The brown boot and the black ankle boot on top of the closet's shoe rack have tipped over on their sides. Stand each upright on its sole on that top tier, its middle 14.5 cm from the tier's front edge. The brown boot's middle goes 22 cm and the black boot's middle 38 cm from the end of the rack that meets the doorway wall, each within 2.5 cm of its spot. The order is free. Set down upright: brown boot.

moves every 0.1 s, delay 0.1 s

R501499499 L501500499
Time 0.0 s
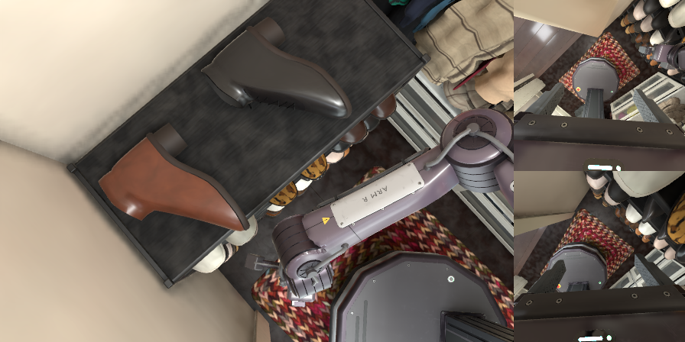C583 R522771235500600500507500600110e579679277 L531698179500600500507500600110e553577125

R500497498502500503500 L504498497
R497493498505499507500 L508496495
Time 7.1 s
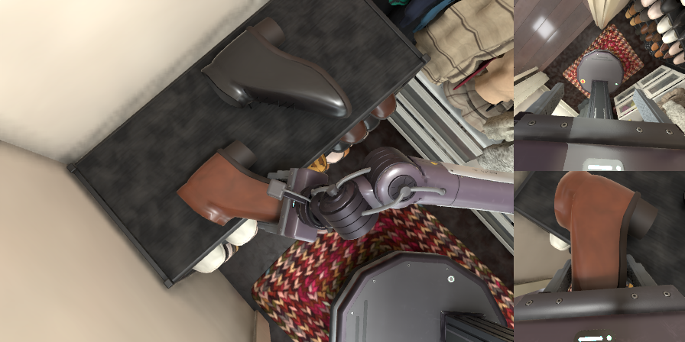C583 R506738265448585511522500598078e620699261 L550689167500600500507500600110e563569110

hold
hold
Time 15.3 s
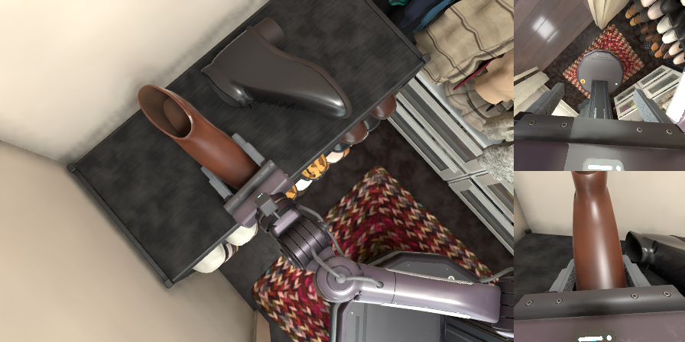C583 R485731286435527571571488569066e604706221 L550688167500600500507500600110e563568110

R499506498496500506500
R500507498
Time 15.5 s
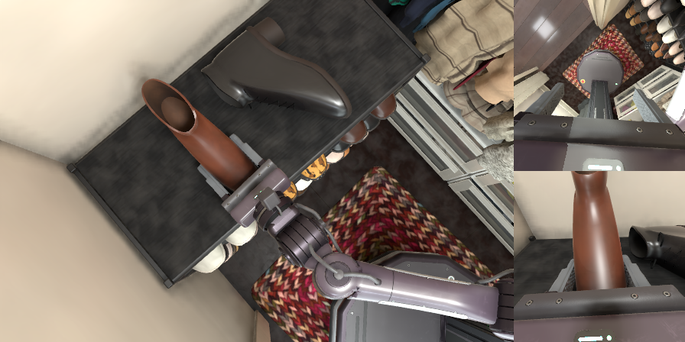C583 R484732286434526571572496569066e603706220 L550688167500600500507500600110e563568110

R501504499
R501502500
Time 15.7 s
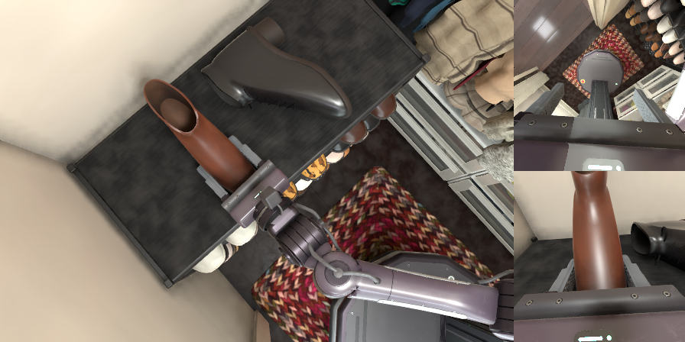C583 R484734286433525570572500569066e603706220 L550688167500600500507500600110e563568110

hold
hold
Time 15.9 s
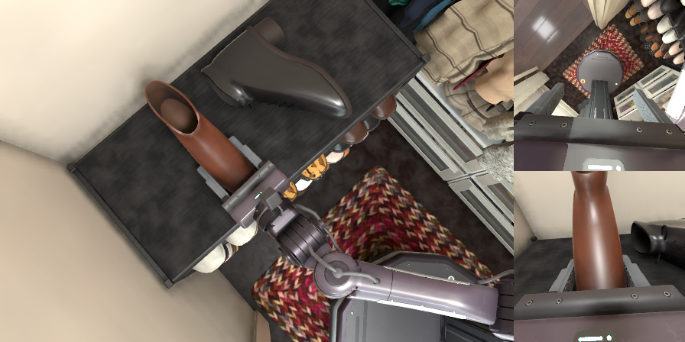C583 R484735286433525570572500569066e603706220 L551688167500600500507500600110e563568110

R501499499501500501500
hold
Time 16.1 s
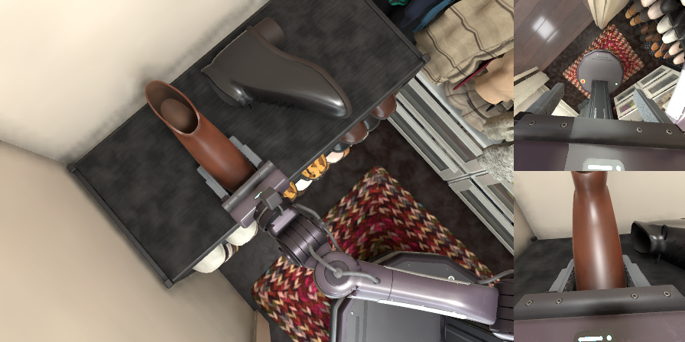C583 R484735286433525570572500569066e603706220 L550688167500600500507500600110e563568110

hold
hold
R500500500500500499540
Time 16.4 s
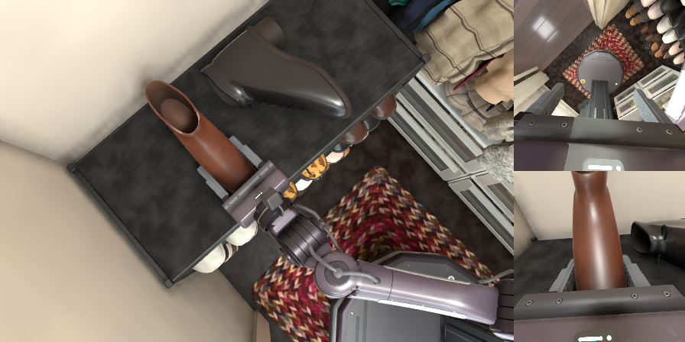C583 R484735286433524570572500569066e603706220 L550688167500600500507500600110e563568110

R500500500500500499540
R501500500500500500540
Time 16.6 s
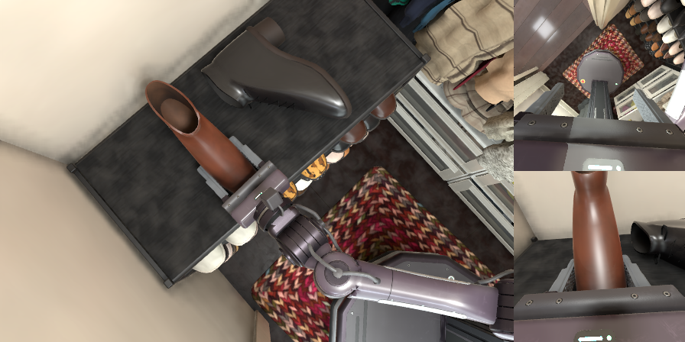C583 R484735286433525570572500569066e603706220 L551688167500600500507500600110e563568110

R501500500500500500540
R501499500500500500540
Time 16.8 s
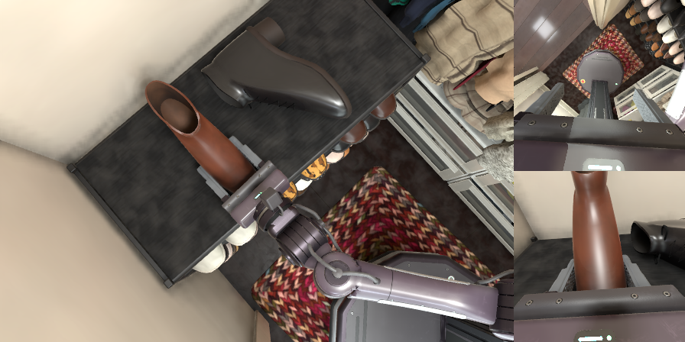C583 R484735286433525570572500569070e603706220 L551688167500600500507500600110e563568110

hold
R501499499
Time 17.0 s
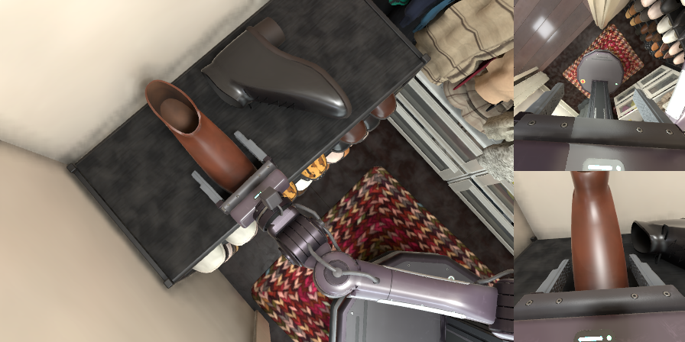C583 R483735286433525570572500569099e603706220 L550688167500600500507500600110e563568110

hold
R503497497500500499500
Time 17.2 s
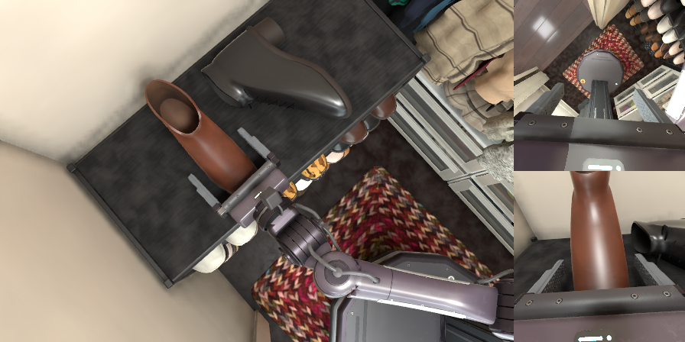C583 R483735286433525570572500569110e603706220 L550688167500600500507500600110e563568110

R509491492
R515485485
